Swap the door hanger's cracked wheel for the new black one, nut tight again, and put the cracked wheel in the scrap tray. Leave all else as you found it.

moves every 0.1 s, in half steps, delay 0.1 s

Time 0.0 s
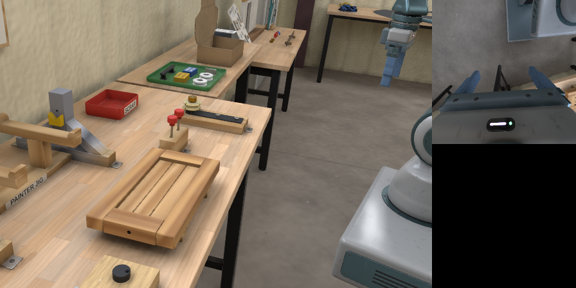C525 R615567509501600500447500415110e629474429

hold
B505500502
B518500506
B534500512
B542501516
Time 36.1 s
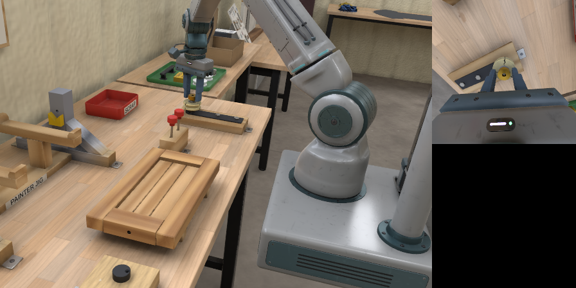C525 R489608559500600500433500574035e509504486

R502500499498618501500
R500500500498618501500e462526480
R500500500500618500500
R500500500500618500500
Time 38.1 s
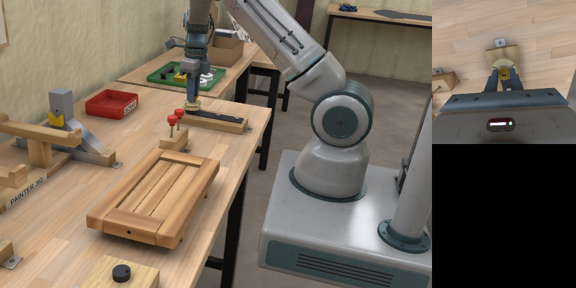C525 R489608559500600500516500599025e504507483

R500500500502388499500
R500500500502388499500e526484513
R500500500500388500500
R500500500500388500500
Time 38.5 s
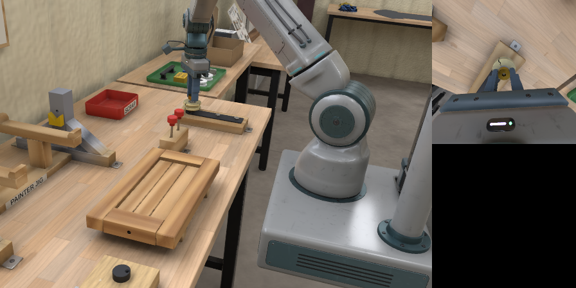C525 R489608559500600500441500581025e510503487

R500500500500388500500
R500500500500388500500
R500500500500388500500
R500500500500388500500
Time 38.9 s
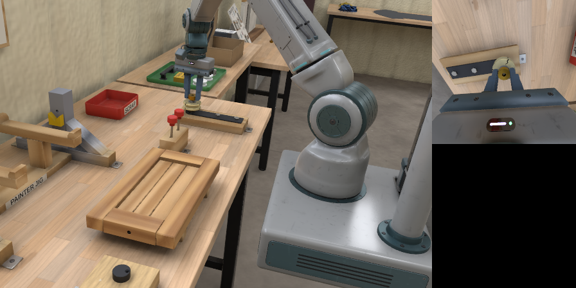C525 R489608559500600499401500515025e517501491

R500500500500388500500
R500500500502388499500
R500500500500388500500
R500500500500388500500
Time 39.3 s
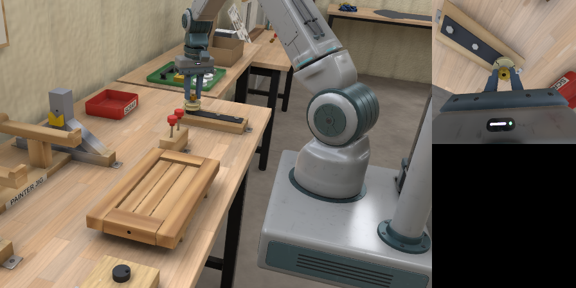C525 R489608559500600500420500440025e523499495

R500500500500388500500
R500500500500388500500
R500500500500388500500
R500500500500388500500
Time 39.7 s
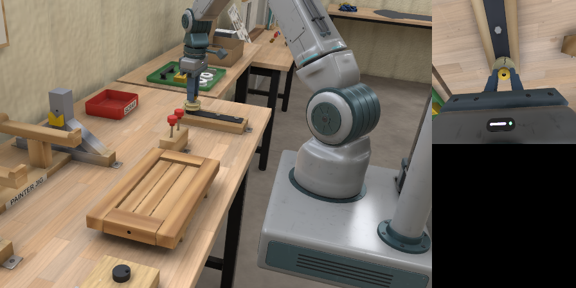C525 R489608559500600499497499400025e529498499

R500500500502388499500
R500500500502388499500
R500500500500388500500
R500500500500388500500
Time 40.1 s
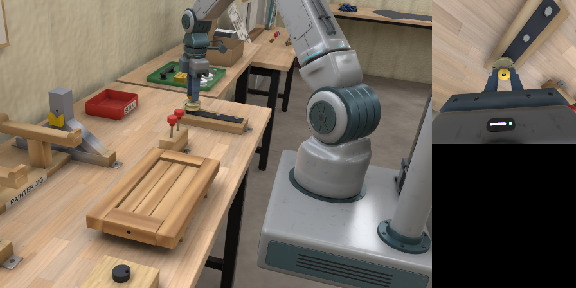C525 R489608559500600500561500421025e535498503

R500500500500388500500
R500498500500388500500
R500498500500388500500
R500496500500388500500e523502516
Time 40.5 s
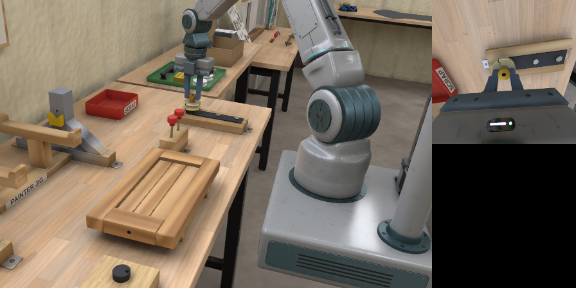C525 R489608559500600500599500488025e541499507

R500496500502388499500
R502494499502392499500e532508521
R502494499500410500500e543514531
R502496499499428498500e553524541
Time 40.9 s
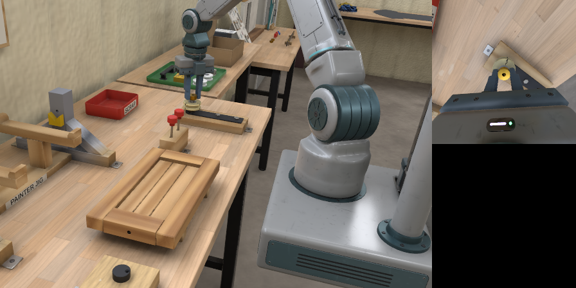C525 R489608559500600500575500566025e547500512

R500496497499440498500e574544563
R500496497499448498500e589564575
R500496500500468500500e563552551
hold
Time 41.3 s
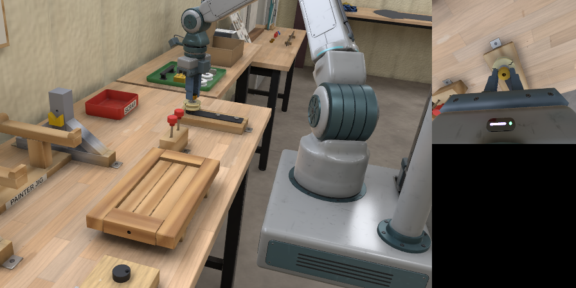C525 R489607559500600500549500587025e561510524

hold
hold
R500480500e507496500
R502462503500504500500e513494498
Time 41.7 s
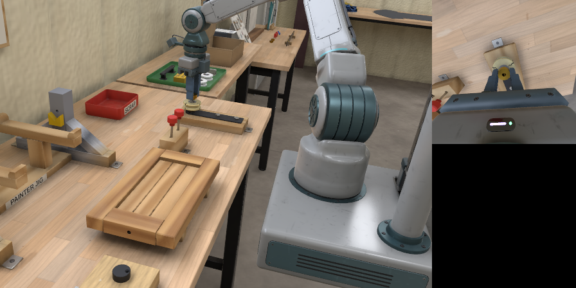C525 R489607559500600500547500588025e562511524

R509456530500516500500
R517468559500532500500
R523486589500540500500
R527508598500542500500
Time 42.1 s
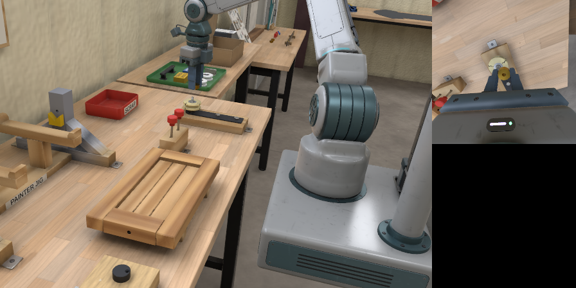C525 R491599567500600500560500580025e563512525

R525546585500542500500
R518580561501542502500
R508594529503542500500
R502588510503540500500
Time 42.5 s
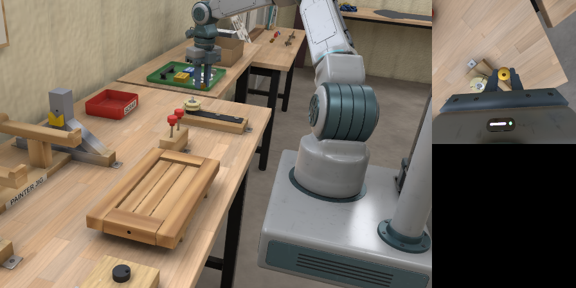C525 R496610583500600499581501559025e560522531

R500570500500538500500
R500550500500536500500e492522510
R500530500500524500500
R500518500500508500517
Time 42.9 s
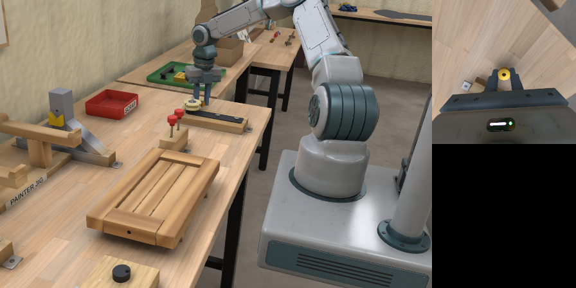C525 R496623583500600500593500536025e558526533

R500508500
hold
hold
hold
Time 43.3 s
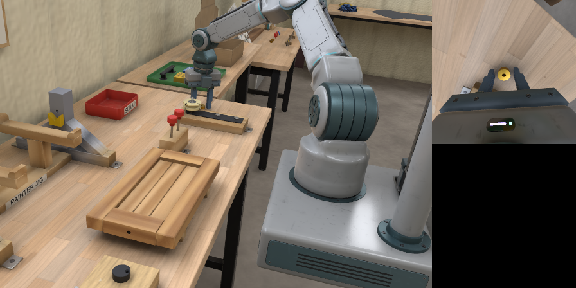C525 R496625583500600500594500535042e558527534

hold
R499480498500502500500
R500458497500506500530
R500432497496520498500
R500420493492532499500
